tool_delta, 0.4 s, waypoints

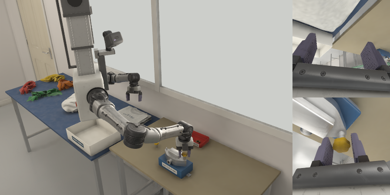R 163 1029 1303, 0 100 0, 100 0 -1, 40. L -154 983 1947, -5 94 -34, 92 -9 -39, 94. Base. Camera 1173, -3 45 89, 100 6 0

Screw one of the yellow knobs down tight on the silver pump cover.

R500500500500500386500 L500500500 B500500500
